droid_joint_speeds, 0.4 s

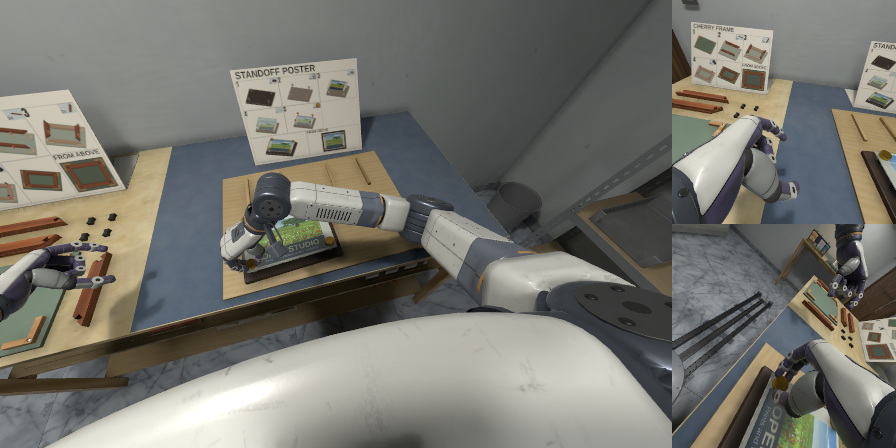R joints 52 12 -70 102 65 -70 -17, 397 128 65, 0 0 -100, -8 100 0, 16, tips 15 31 124, 24 61 125, 5 62 125, -10 43 56, -22 42 51. L joints 29 111 -63 126 9 -5 136, 428 401 150, 28 -58 -77, -90 -44 0, 38, tips 11 -9 124, 21 -88 125, 5 -36 72, -9 -34 63, -20 -35 59. Torso joints 705. Base. Head -15 56. Camera 118 -18 584, 54 -14 -83, -26 -97 0

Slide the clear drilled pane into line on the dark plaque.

[0.07, -0.08, -0.02, -0.17, 0.26, -0.07, -0.42, 0.99, 0.000, 0.000, 0.000, 0.000, 0.000, 0.000, 0.000, 0.000, 0.000, 0.000, 0.000, 0.000, 0.000, 0.000, 0.000, 0.01, 0.00, -0.01, 0.00, 0.00, 0.00, 0.00, 0.61, 0.000, 0.000, 0.000, 0.000, 0.000, 0.000, 0.000, 0.000, 0.000, 0.000, 0.000, 0.000, 0.000, 0.000, 0.000, 0.000, 0.000, 0.000, 0.000, 0.00, 0.00]
